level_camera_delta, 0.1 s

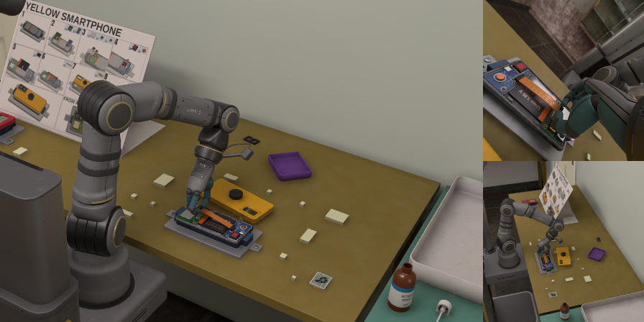R -43 948 1290, 0 100 0, -49 0 -87, 6, tips 15 25 91, 16 49 92, 5 38 53. Base. Camera 991, 3 53 85, 100 -6 0

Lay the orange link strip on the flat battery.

R501509500500500500494t501506497i501494497m500500500
